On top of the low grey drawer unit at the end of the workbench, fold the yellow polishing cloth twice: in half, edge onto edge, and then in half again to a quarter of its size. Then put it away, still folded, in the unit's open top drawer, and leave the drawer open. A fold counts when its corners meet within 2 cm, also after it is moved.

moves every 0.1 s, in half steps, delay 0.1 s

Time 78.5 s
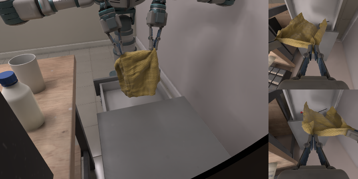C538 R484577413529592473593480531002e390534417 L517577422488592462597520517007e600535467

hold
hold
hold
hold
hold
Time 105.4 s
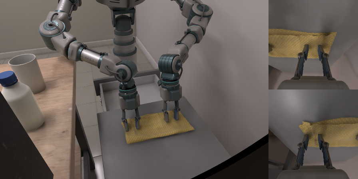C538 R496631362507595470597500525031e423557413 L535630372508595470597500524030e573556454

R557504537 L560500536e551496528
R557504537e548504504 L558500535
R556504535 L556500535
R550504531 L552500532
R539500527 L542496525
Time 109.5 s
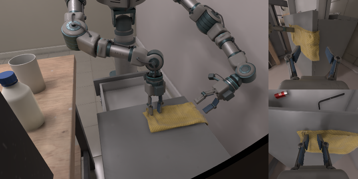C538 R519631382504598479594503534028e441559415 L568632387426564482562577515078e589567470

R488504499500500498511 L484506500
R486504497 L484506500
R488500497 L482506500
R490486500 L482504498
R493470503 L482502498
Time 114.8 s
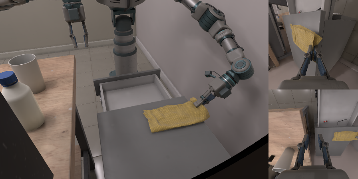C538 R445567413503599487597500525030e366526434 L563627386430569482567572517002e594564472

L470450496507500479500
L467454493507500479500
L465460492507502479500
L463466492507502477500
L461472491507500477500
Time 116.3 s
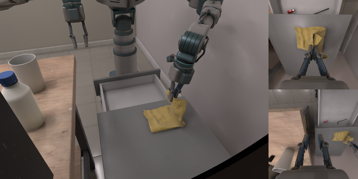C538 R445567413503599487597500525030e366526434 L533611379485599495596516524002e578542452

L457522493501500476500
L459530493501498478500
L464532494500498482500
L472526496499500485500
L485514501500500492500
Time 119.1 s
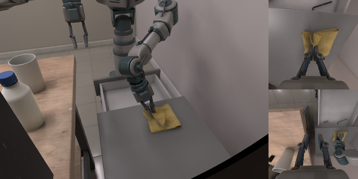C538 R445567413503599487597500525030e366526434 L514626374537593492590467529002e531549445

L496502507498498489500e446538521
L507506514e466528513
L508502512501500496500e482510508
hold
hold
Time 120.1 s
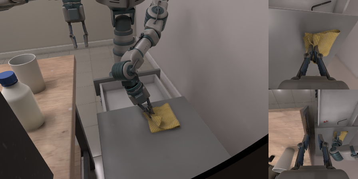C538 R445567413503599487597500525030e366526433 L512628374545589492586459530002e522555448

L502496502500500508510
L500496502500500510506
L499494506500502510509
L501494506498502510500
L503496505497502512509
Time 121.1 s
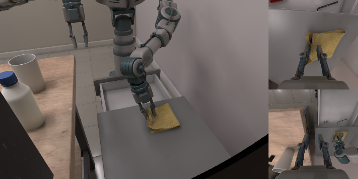C538 R445567413503599487597500525030e366526433 L511628374529595490593475528024e535557447

L497496503500502510504
L495496503500502510500
L496496501500502510500
L494496501500500510500
L492496500500500510500
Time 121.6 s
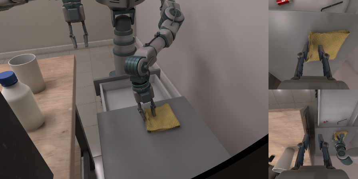C538 R445567413503599487597500525030e366526433 L510628373520597490595483526032e539558447

L490498500502502509500
L490498500502502509500
L486498499500500508500
L486498499501500506500
hold
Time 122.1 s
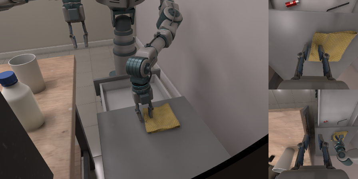C538 R445567413503599487597500525030e366526434 L506629372512599491596491526032e537557447

hold
L501496504
hold
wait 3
L503494505
hold
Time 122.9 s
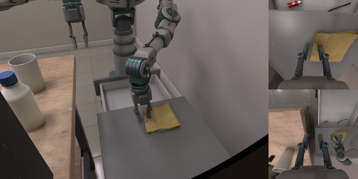C538 R445567413503599487597500525030e366526433 L505629372511599492596491525032e535557447

hold
hold
L503478503496500501500
L508462500489500502512
L522464493485500503500
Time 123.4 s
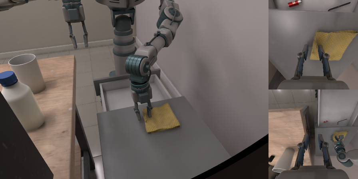C538 R445567413503599487597500525030e366526433 L505627372511599491596492525032e537557447

L532476484483502504520
L546484477483502504500
L557490475483502504500
L561498474484502500500e538498506
L561504474486500499500
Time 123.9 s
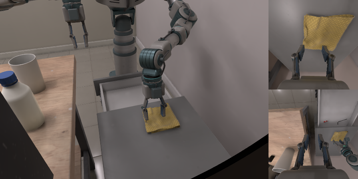C538 R445567413503599487597500525030e366526434 L517622366507596474597500525056e553558449

L550510478488500497500
L537518488492500498500
L522520494
L508518500498500500500
L502518502
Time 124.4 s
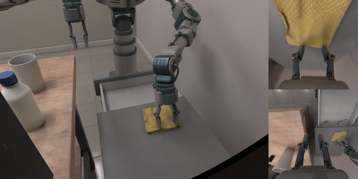C538 R445567413503599487597500525030e366526434 L527626360508594467597500524056e557559450

L501518504
L505510505
L507500506
L511496505
L511496506
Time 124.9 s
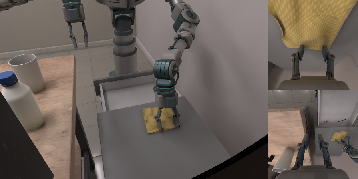C538 R445567413503599487597500525030e366526434 L528630361508594467597500524056e557561451

L511496506
L509496506
L505496503
hold
hold
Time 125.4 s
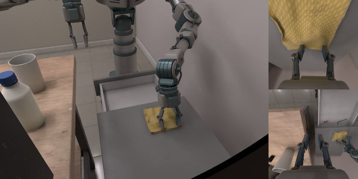C538 R445567413503599487597500525030e366526434 L530630361508594467597500524056e559561451

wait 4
L500496502
hold
hold
hold
L501478504502500500500
L500462508506500501500
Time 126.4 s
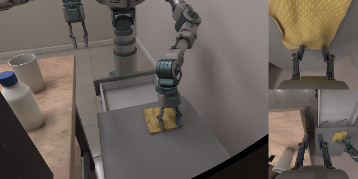C538 R445567413503599487597500525030e366526434 L530630361508594467597500524056e558561451

L495462521513500505500
L492474535519500506500
L489482543521500507500
L488490546523500507500
L489500543523500507500
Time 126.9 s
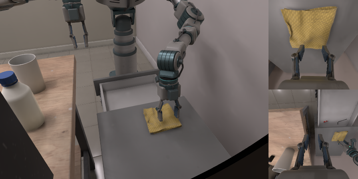C538 R445567413503599487597500525030e366526434 L528623367505598479597500525056e561559451

L492506537521500505500
L494510529518500504500
L495510521513500505500
L499504512
L501498506502500500500
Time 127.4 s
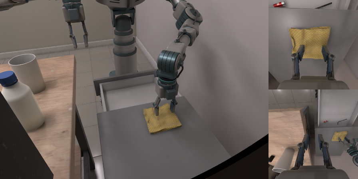C538 R445567413503599487597500525030e366526434 L526625375500600497597500525056e559559450

hold
hold
L502510502
L502522502
L501522504
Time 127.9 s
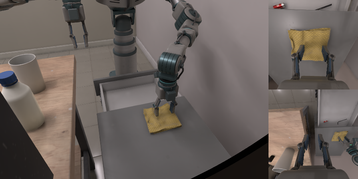C538 R445567413503599487597500525030e366526434 L526627376500600498597500525056e558560450

L502514502500500500500
L500510502
L499508504500502500500
L499504504500508500500
L499502504500514500500e491492494
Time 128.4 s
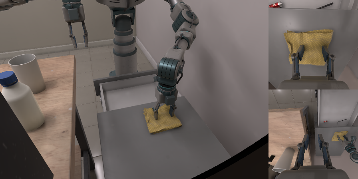C538 R445567413503599486597500525030e366526434 L526631376501600498597500523056e556561450

L500502502500520502500
L500502502500526502500
L497500505500528500500
L497502505500528500500
L497502505500522502500
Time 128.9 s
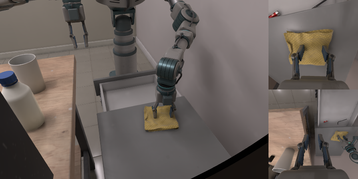C538 R445567413503599487597500525030e366526434 L526631376501600499600499502056e556560450

L499500506500516502500
hold
hold
L499502504500508502500
L499502504500516502500
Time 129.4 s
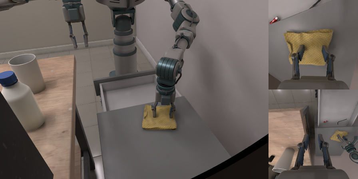C538 R445567413503599487597500525030e366526434 L525631376500600498600500492056e556560450

L499500504500522500500
L497500503500528500500
L497500505500532502500
L497500505500532502500
L497500505500532502500
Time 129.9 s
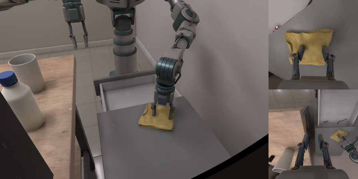C538 R445567413503599487597500525030e366526434 L525631376500600498595500468056e556560450

L495500505500532502500
L494500507500532502500
L494500507500532500500
L496500507500532500500
L496500509500532502500
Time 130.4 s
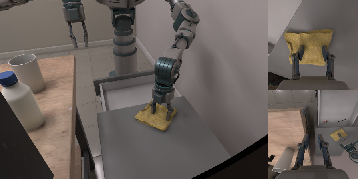C538 R445567413503599487597500525030e366526434 L523631377500600498581499442056e556560450

L496500509500532502500
L495500511500530500500
L495500511500528500500e498494498
L497500512500528502500
L495500511502526502500
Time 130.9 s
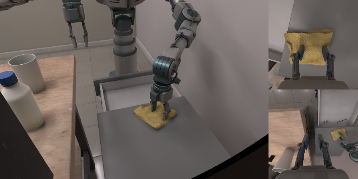C538 R445567413503599487597500525030e366526434 L522631379499600498562499422056e558560450

L495500513502526500500
L495500515500526500500
L494500517500526500500
L495500515500522500500
L495500515502520502500
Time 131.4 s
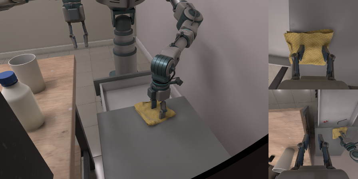C538 R445567413503599487597500525030e366526434 L520631381499600499542499409056e560560451

L494500517502518502500
L496500520500516500500
L495500521500514500500
L495498523502510500500
L494498525502506500500
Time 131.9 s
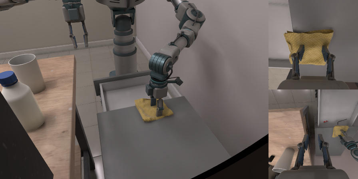C538 R445567413503599487597500525030e366526434 L519631386498600499528499404056e563561452

L497500524
L499500514
hold
hold
hold
hold
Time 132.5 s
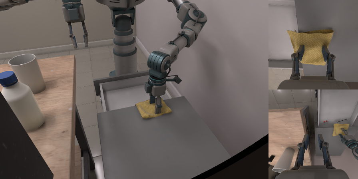C538 R445567413503599487597500525030e366526434 L518631389498600500526500404056e566561453

L501480504498502500500
L501464506496502499500
L500460510489502495500
L498468518480502489509
L499478524474502488500e534492512
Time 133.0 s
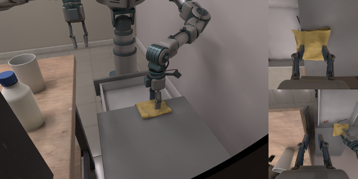C538 R445567413503599487597500525030e366526434 L518625390501600493525493403056e570560454

L498486526471500492515
L498490528471500492500
L498492530473500492504
L498498530473500492500
L496504530471500492505
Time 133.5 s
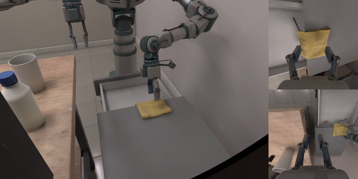C538 R445567413503599487597500525030e366526434 L517623398509594466523465409075e579559459

L494510529471500492500
L494516527471500492500
L498522520471500492500
L499526512471498492500
L502532502471498492500
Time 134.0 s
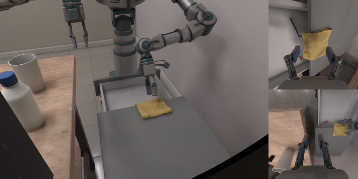C538 R445567413503599487597500525030e366526434 L516627404515580442519440422080e581566464

L501536496473500492500
L505532489477502495500
L506522481482500496500e487512501
L507512475490500498500e487500493
L510504472494500499500
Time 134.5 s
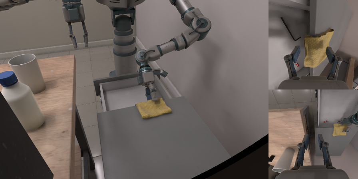C538 R445567413503599487597500525030e366526434 L516636401518565427516424437080e578573466

L508500481
L503498495500500500500
hold
hold
L503488497
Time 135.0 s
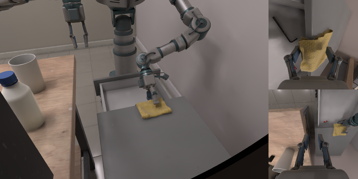C538 R445567413503599487597500525030e366526434 L517636397519564426516423438080e577573466

L504482493
L503476497
L502474502
L499472504
L499472504
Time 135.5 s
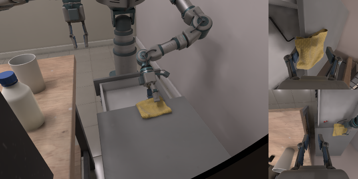C538 R445567413503599487597500525030e366526434 L518632396519564426516423438080e578571465

L500472502
L502474502500500500488
L498486508
L497496512500500500478
L497502516
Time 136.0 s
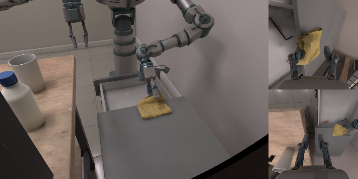C538 R445567413503599487597500525030e366526434 L517627397519564426516424437066e580569464

L499504516500500500482
L499506516
L497506514498500500482
L497506512
L497506512500500500486e497500497
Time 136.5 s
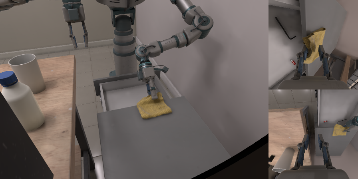C538 R445567413503599487597500525030e366526434 L516629401519564425516423438030e580571466

L497506512
L498504508500500500490
L500506508
L500506508500500500493
L498506508500500500494
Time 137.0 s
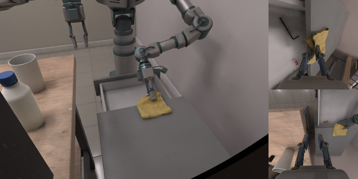C538 R445567413503599487597500525030e366526434 L516631403519564426516423438010e579571466

L498504508
hold
L502500502
hold
hold
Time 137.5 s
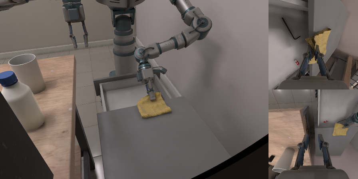C538 R445567413503599487597500525030e366526434 L516632404519564426516423438007e579572466

hold
L500488500
L500478500502500500500
L502474500
L502474500504500501500
L502472498505500503500
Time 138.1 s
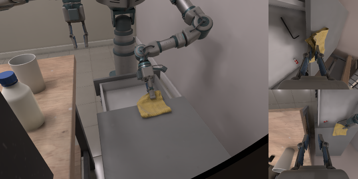C538 R445567413503599487597500525030e366526434 L516629404519565426516424437007e580571466

L501470496505500503500
L503472497508500502500
L503474497510500502500
L501480496510500502500
L501484496507500504500
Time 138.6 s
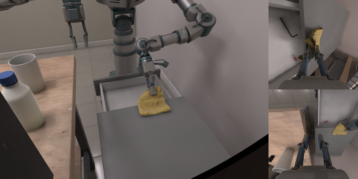C538 R445567413503599487597500525030e366526434 L516622403517570431517429432007e581567464

L500490500
hold
L502496502500500500500
hold
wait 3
L500478502506500501500e502482490
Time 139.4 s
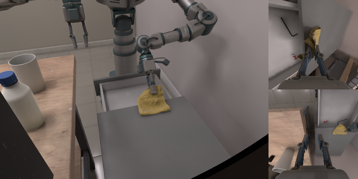C538 R445567413503599487597500525030e366526434 L516621402516573434518432429007e582565464

L499458504514500503500
L499448504517500506500
L499450506519500506500
L498454510521500507500
L497458516521500505500
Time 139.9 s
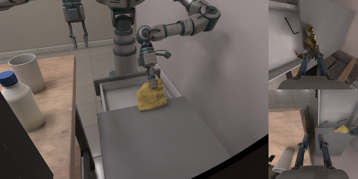C538 R445567413503599487597500525030e366526434 L516611403514581443520441421007e583559461

L491462531523500505500
L488464545525500507500
L484476556525500507500
L480490565525500507500e497498497
L476506575525500507500
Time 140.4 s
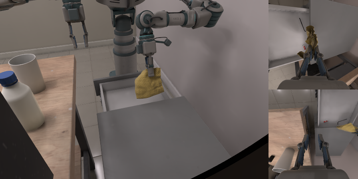C538 R445567413503599487597500525030e366526434 L513602412509592463523462410004e584555459

L474516580523500505500
L474526580521500505500
L475528576519500506500
L478530573519500506500
L480532565518500504500
